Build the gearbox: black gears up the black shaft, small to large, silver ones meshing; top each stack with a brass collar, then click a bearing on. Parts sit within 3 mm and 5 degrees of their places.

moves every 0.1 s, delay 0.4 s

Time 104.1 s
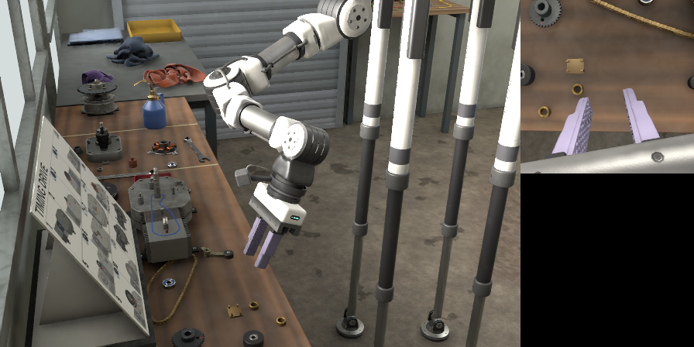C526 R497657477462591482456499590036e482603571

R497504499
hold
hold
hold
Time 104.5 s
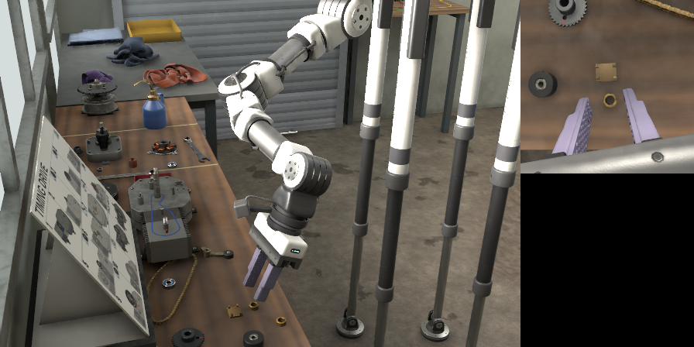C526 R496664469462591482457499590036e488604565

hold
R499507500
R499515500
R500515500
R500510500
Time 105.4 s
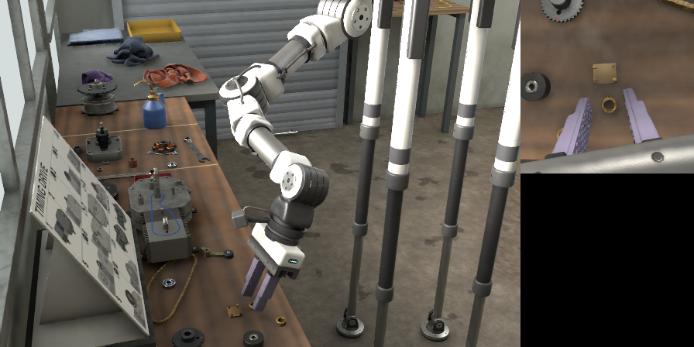C526 R495669469462591482456500590036e489606565

hold
R500500500
hold
hold
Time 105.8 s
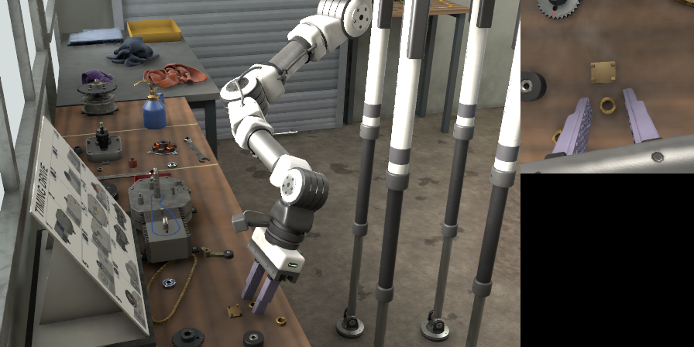C526 R495670469462591482456500590036e489607565

hold
hold
hold
R500487502
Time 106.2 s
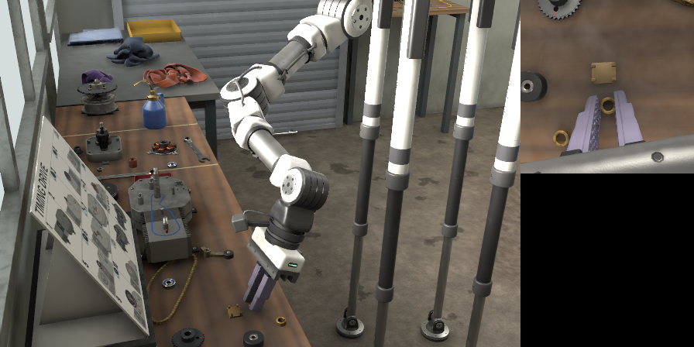C526 R495670469462591482456500590016e489606565

R499474507
R495469521500501500500
R492471537500502500500
R490478548500503500500
R489485552501504500500
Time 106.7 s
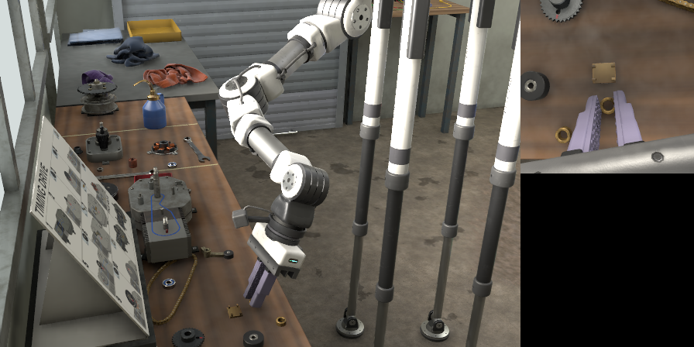C526 R495665470462590481456500590016e487605566

R488489553501506500500e475494540
R487490553501507500500e473481539
R485491554501508500500e475478540
R484492554501509499500e480485543
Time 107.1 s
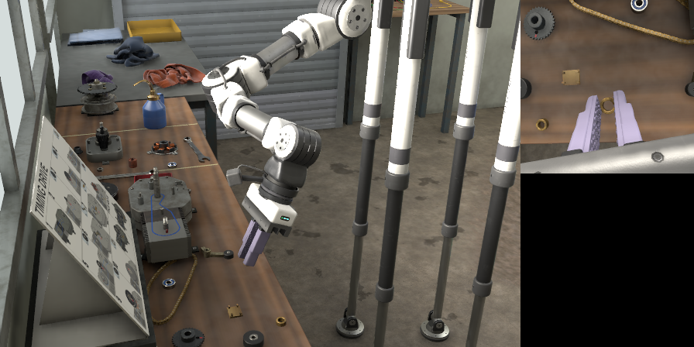C526 R491654489461590482460501592016e476604581

R483492554501509499500e482481544
R482492554501509500500e485482545
R480492553501509500500e489486547
R479492552501509500500e490477548
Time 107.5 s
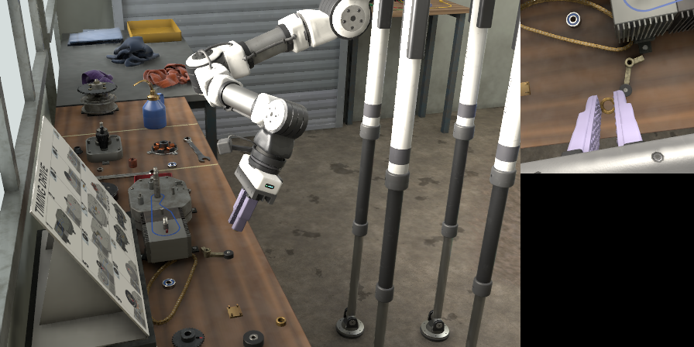C526 R485650511460590487470501596016e465597599

R477493552500509500500e494477550
R476493551500509500500
R475494550501509500500
R474494549501509500500
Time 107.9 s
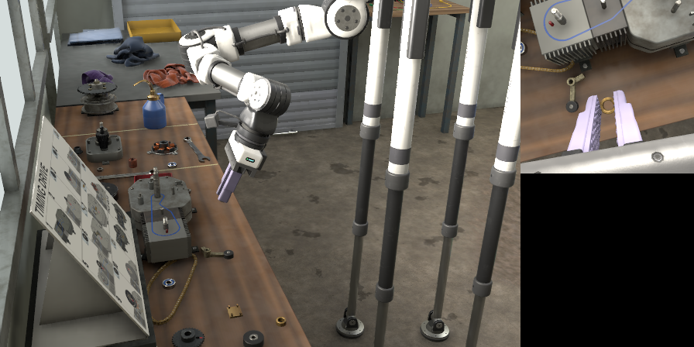C526 R476646534458591493483500599016e460589619

R473494549500509500500
R471494548500509500500
R470495547501509500500
R469496546501509500500
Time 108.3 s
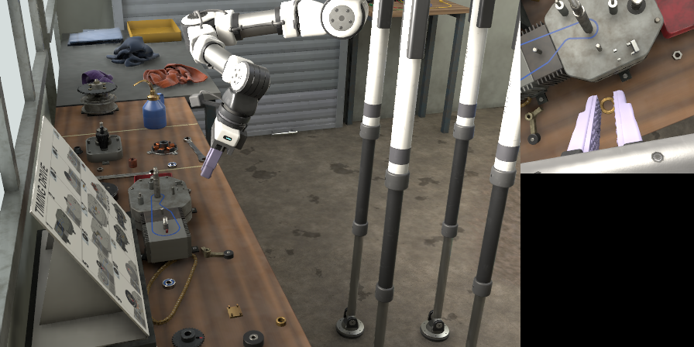C526 R465644556458591498496500600016e461584642

R468496545500508500500
R467497544500508500500
R465497543500509500500
R464497542500509500500
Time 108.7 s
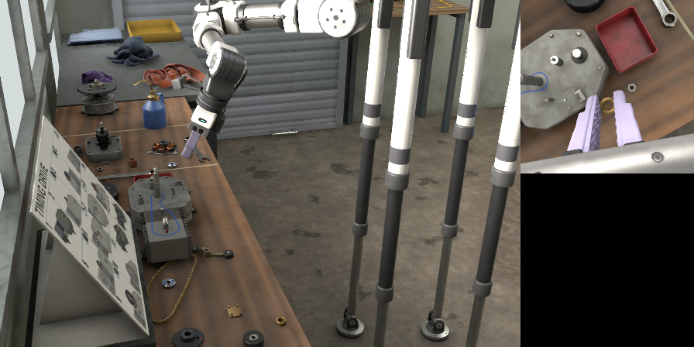C526 R452641576458591504510500600016e468581664

R463498542500508500500
R462499541500508501500
R461499539500509501500
R461499538501509500500
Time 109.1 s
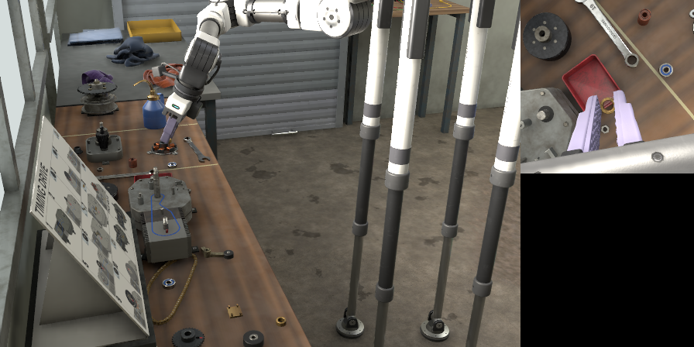C526 R437640594459591509522500597016e476578678

R460499537501508500500
R459500536500507500500
R458501535500506501500
R457502534500505501500
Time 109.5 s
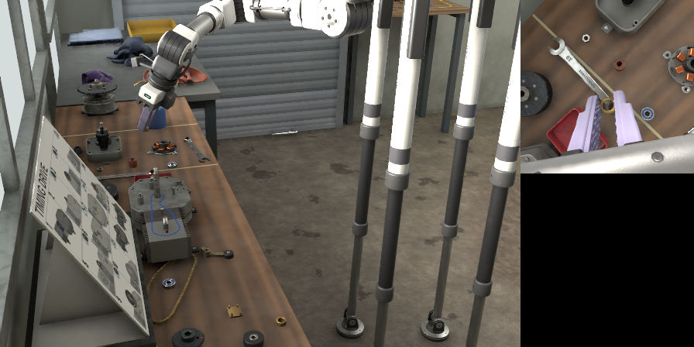C526 R420640612461591515535500594016e482577685

R457505532500504501500
R460510529
R472515520500501500500
R485517511
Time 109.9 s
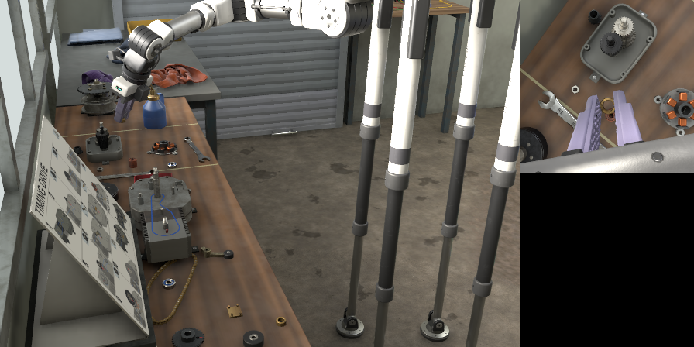C526 R401640627462591518543500590016e482577685

R494511503
R499504500
hold
hold
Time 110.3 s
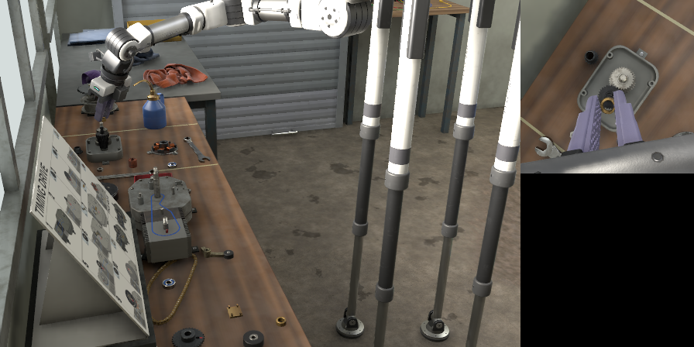C526 R389646636463591519546500589016e480580682

R500504500
R500507500
R500508499
R500507499
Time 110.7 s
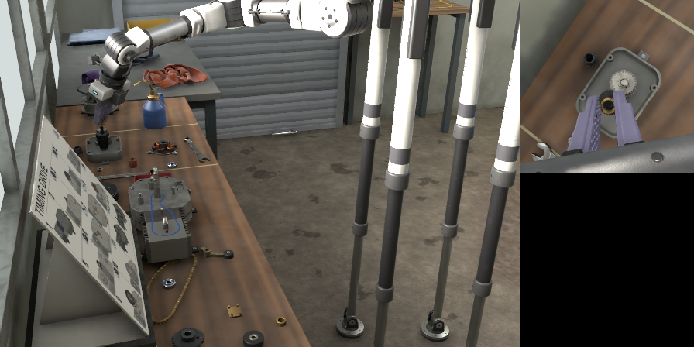C526 R388647636462591519545500589016e480580682

R500504500
hold
hold
R500500500
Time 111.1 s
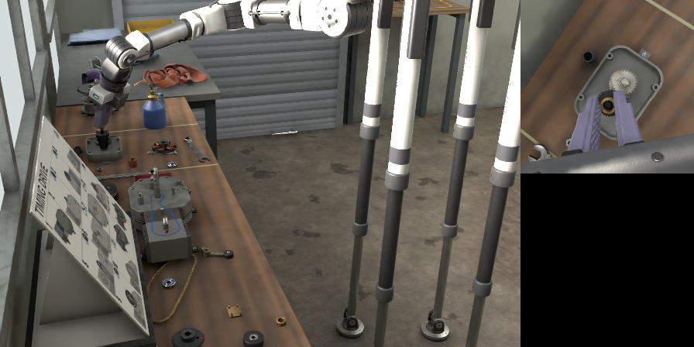C526 R388650636463591519545500589016e480582682

hold
R500502500
R500504500
R500505500
R500506500
R500506500
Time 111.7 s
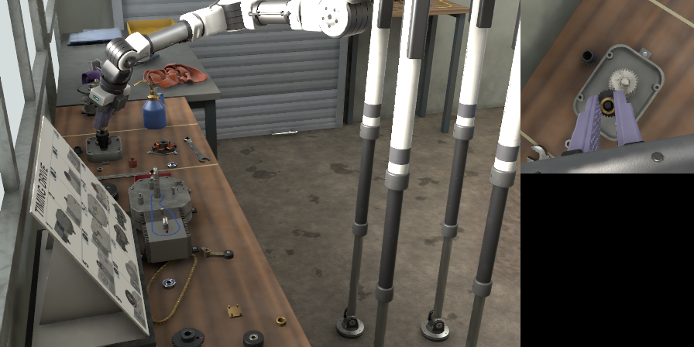C526 R388651636463591519545500589016e480582682

R500506500
hold
hold
R500503500500500500513
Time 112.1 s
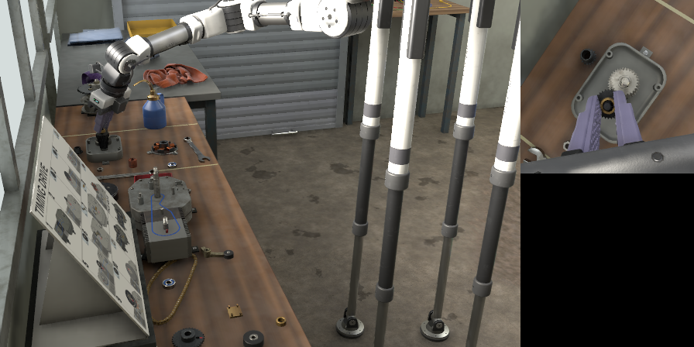C526 R388653636462591519546500589016e480583681

hold
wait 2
R500502500
hold
R501497499
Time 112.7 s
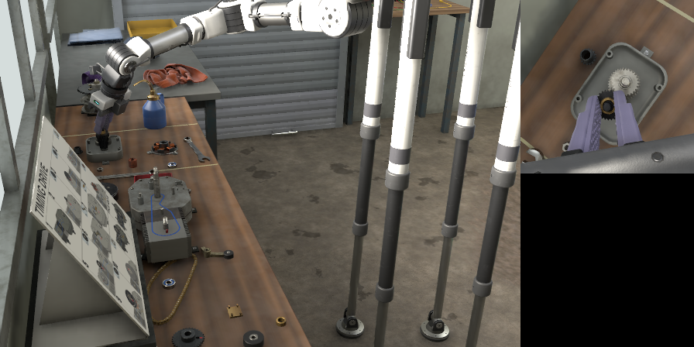C526 R388654636462590519546500589021e480584681

R504487498
R509476494500500500507
R520473484
R531477473500499500500
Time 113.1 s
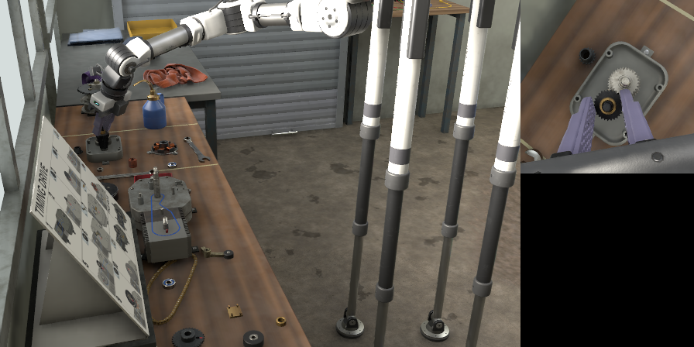C526 R388654636462591519545500589029e480584681

R537486466500496500500
R539493464500494500500
R539497462500492500500
R539499461500490500500
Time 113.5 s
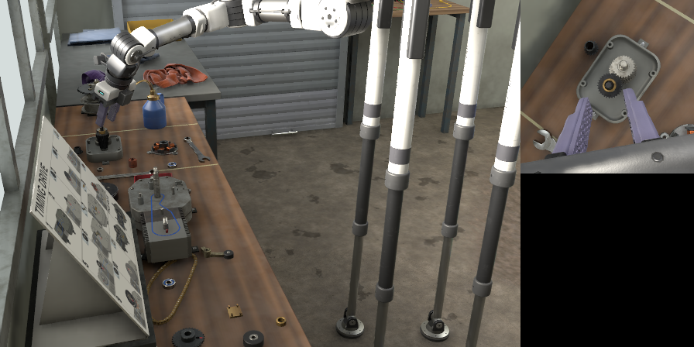C526 R397644629462590519545500589036e481579684

R539499460500488499500
R538499460500486499500
R537499459500485500500
R536500458500484501500
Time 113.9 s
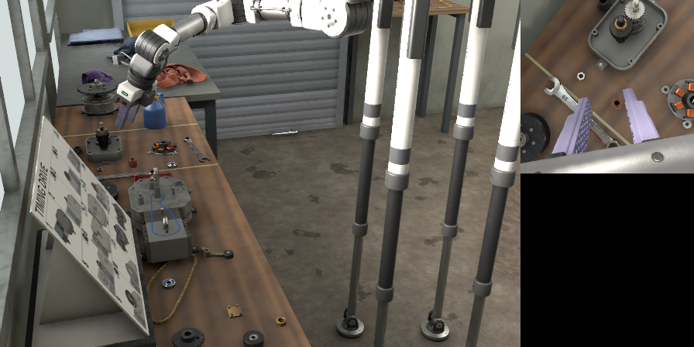C526 R414641613459590514534500594036e481578684

R536500458500484500500
R536500457500484500500
R535501456500484500500
R534502456500484500500
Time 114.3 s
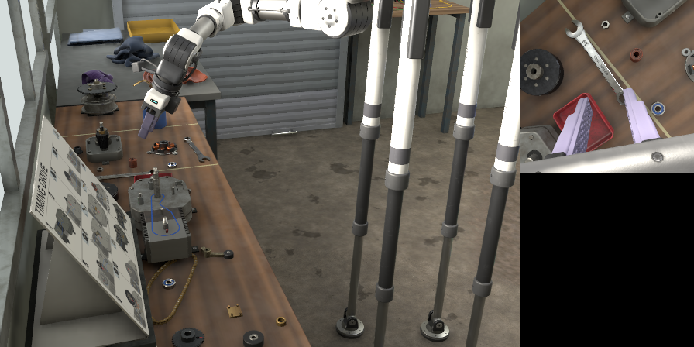C526 R430641596456590505512500599036e478578680

R534502456500484500500e482500470
R533502455500484500500
R532502454500484500500
R532503454499484500500
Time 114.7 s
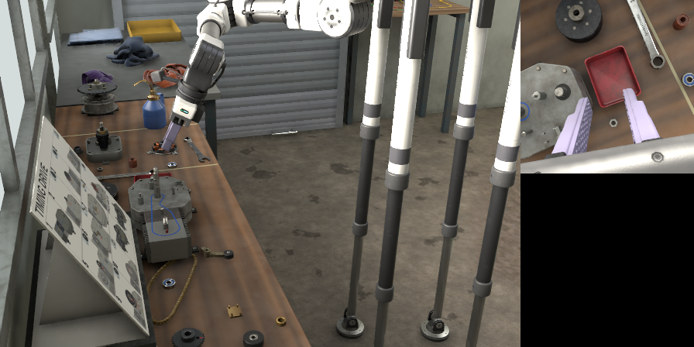C526 R446641577456590495488500599036e471579671

R532503454499484501500
R531504453500484501500
R530504452500484500500
R530505452499484500500
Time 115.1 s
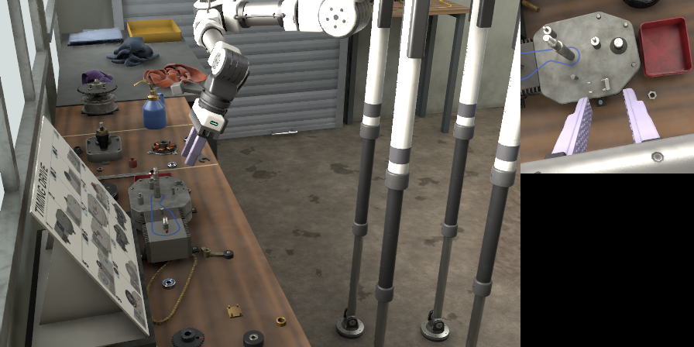C526 R460642558458590485465500594036e464580655

R529505452499484500500
R528505452500484500500
R527505451500484500500
R527506451499484500500
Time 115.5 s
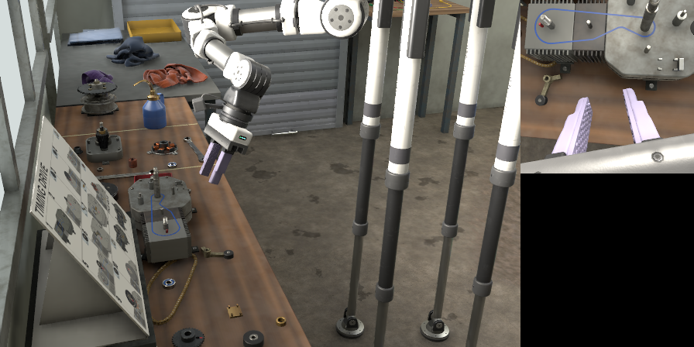C526 R474644537462589475444500583036e459582635

R526507451499484500500e505502456
R525507451499484500500e507501457
R524507450499484500500e509503459
R524507450499484500500e512504459
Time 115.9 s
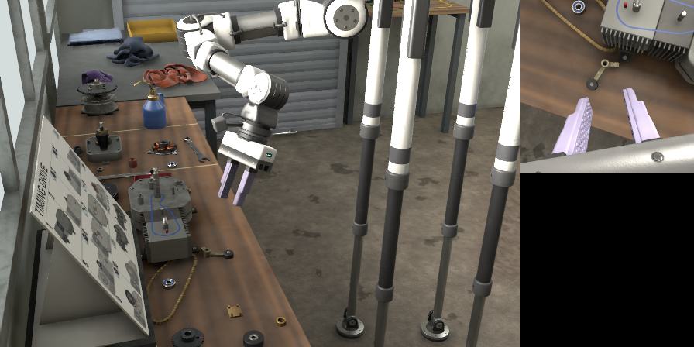C526 R486646516469589466426500567036e459585615

R523508450499485500500e514503459
R522509450499487500500
R520510449499489500500
R518511449499491500500
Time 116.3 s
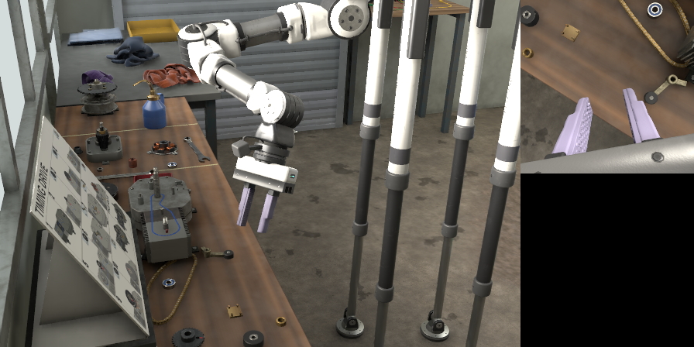C526 R497650495478589460412500547036e463585596

R513516452499494500500
R507521456499496500500
R501522467
R497518480
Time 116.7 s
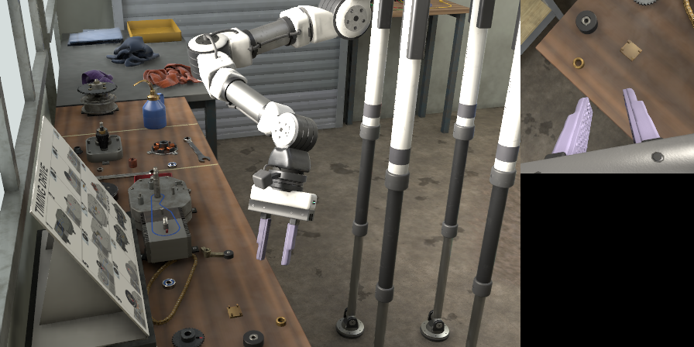C526 R507655473486589456405500531036e472588578

R495510491
hold
hold
hold
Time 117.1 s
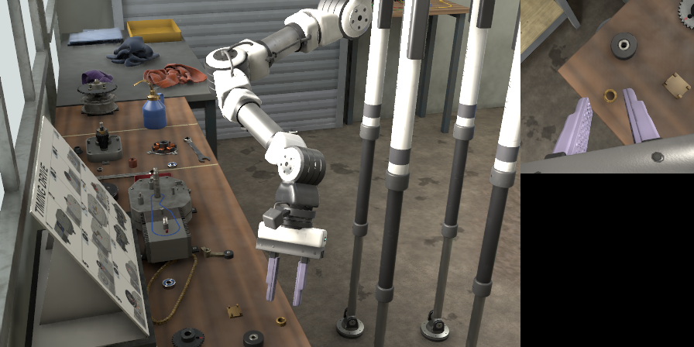C526 R508663458487588455404500528036e481592567

hold
R500507499
R500514499
R500515500
R500510500
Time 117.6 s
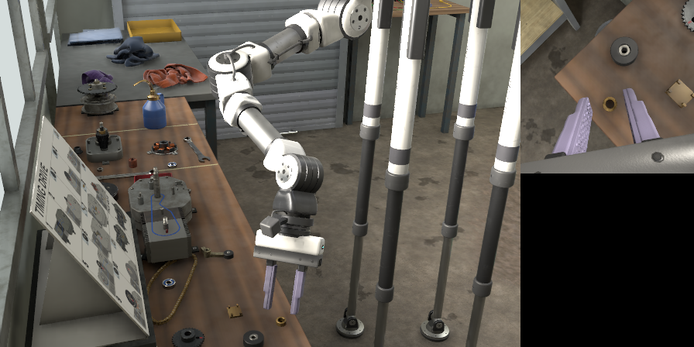C526 R508664458487588455404500528036e481593567

R500505500
hold
R500500500
R500500500500500500464
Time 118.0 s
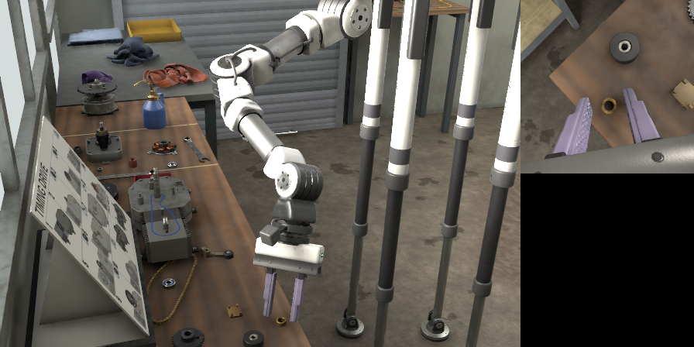C526 R508669458487588455404500528036e483596566

hold
hold
hold
hold
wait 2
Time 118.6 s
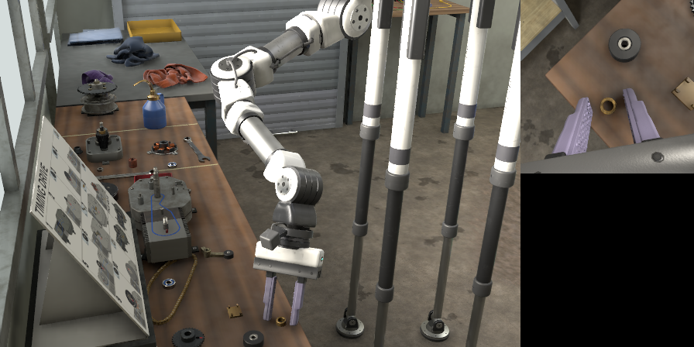C526 R508670458487588455404500528036e483596566

hold
R503489508
R504479518
R500473531
R495473540
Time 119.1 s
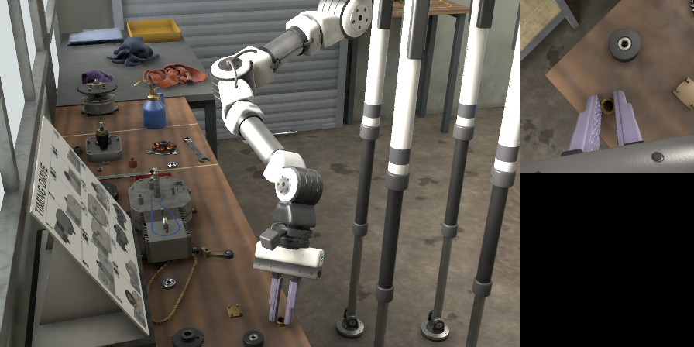C526 R508670458487588455404500528016e483596566

R489478546
R484484549e474487543
R481489550501501500500
R479491549
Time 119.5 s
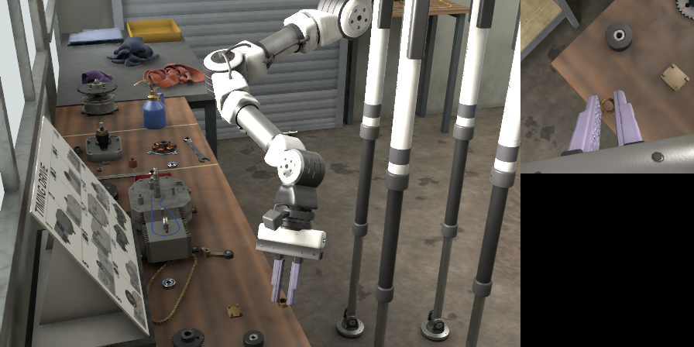C526 R508661467487588454404500528016e474591576

R478492549
R477491549
R476491549500501500500
R476492549e493487553
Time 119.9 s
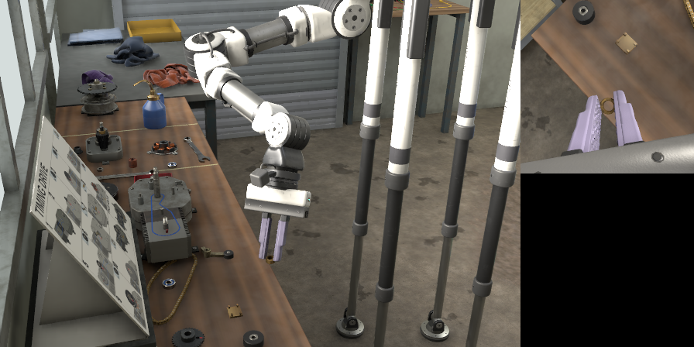C526 R501654488487588455404500529016e464587595

R476493549501501500500
R475493548501501500500
R474493547
R474493547501501500500
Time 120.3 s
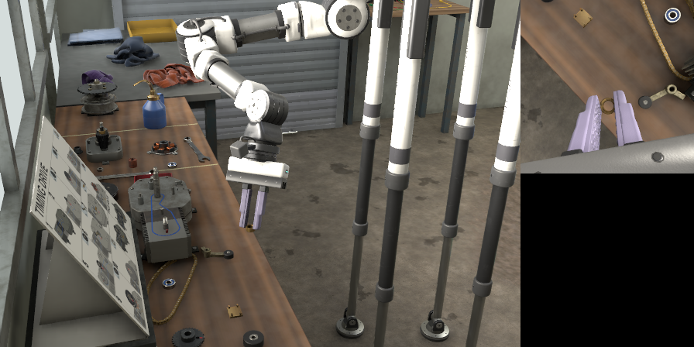C526 R491650509486588454405500530016e459582619

R474494547e512484555
R472494546500501500500e516481552
R472495546500501500500
R472495546
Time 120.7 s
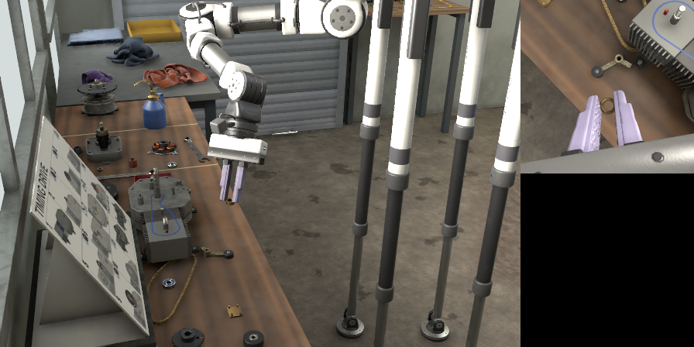C526 R480646530486588455405500531016e460577644

R471495545500501500500
R470495545
R469496545501501500500
R469496544501501500500
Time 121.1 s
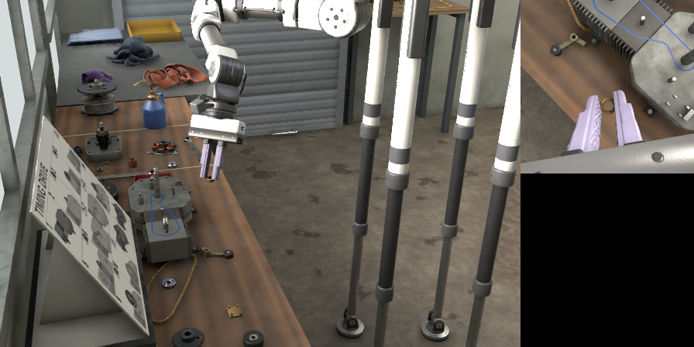C526 R468644550485588455405500532016e468569666

R469497543
R468497543500501500500
R467497543
R466497542500501500500
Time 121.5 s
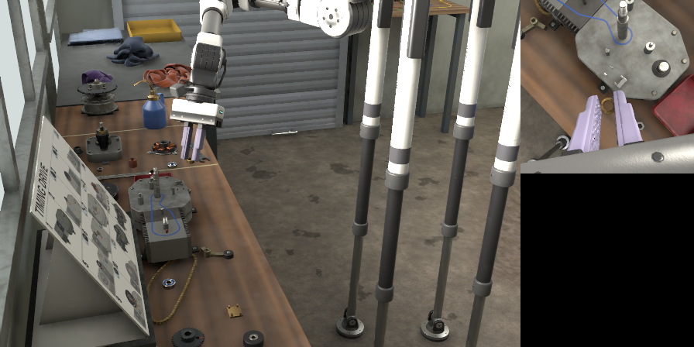C526 R455642569484588456406500533016e480563682

R466498542
R466498542501501500500
R465499541
R464499540500501500500
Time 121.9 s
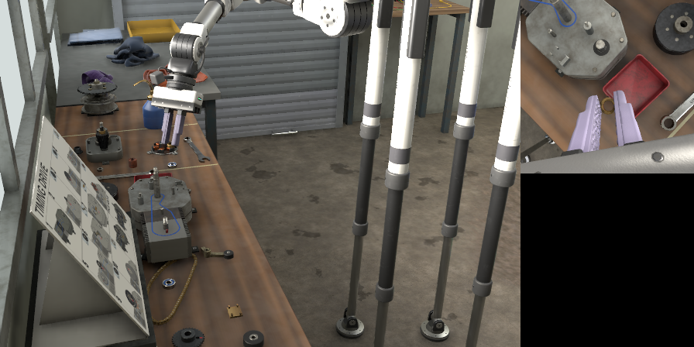C526 R440640587484588456406500535016e490561692

R464500540
R464500540500501501500
R463500539
R462500538500501500500
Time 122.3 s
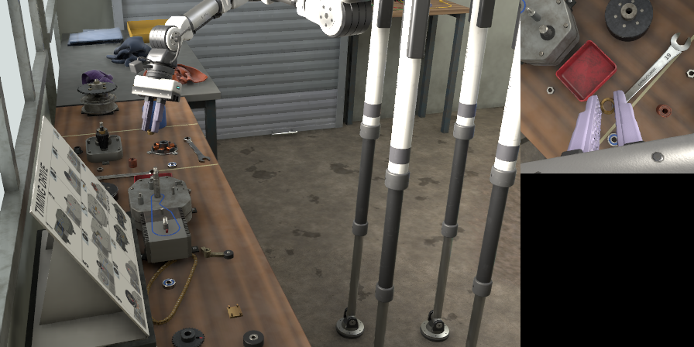C526 R425640605483588456407500536016e494565696

R462501538
R462503538501501500500
R462506536
R464510532
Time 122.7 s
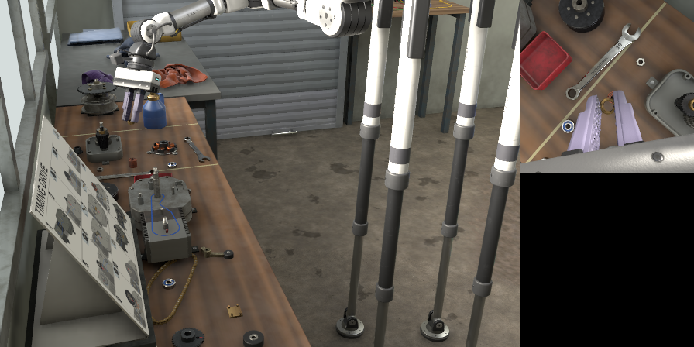C526 R409640622483588456407500537016e494570696

R475515521
R487517509
R495511503
R498504501
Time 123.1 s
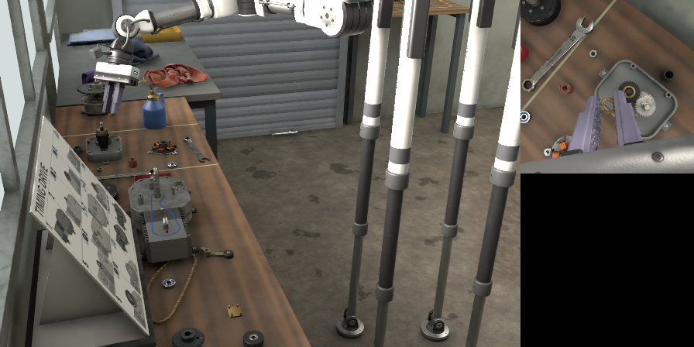C526 R392642638483588457407500537016e487576690

hold
R500500499
hold
R500503499
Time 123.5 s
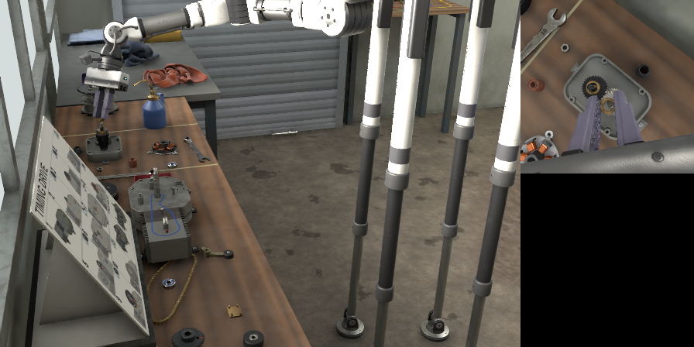C526 R387647642482588457407500538016e484579687

R500507499
R500508499
R500507500
hold
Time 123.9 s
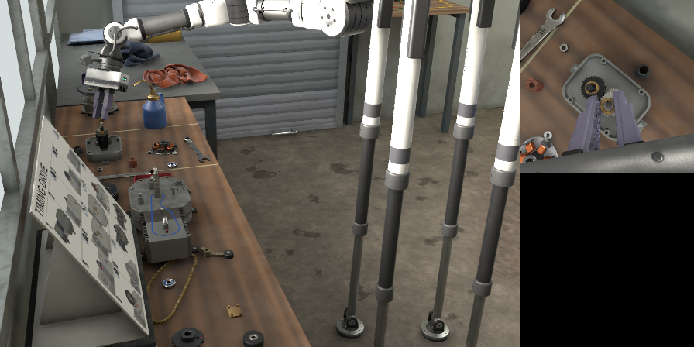C526 R387647642482589457407500538016e484579687

R500502500
hold
hold
R501502500
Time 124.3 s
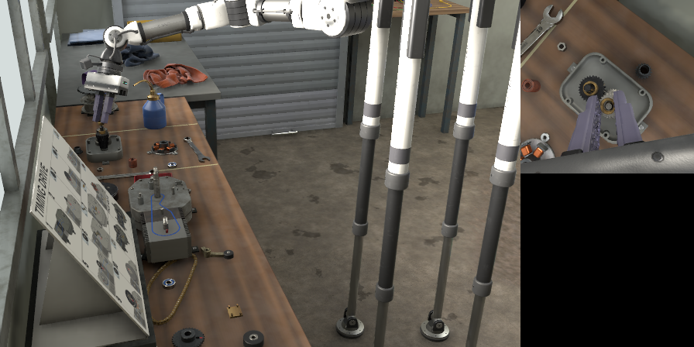C526 R387650642482589457407500538016e484581687

R501504500
R500505500499500500500
R500507500
R500509500
R500507500
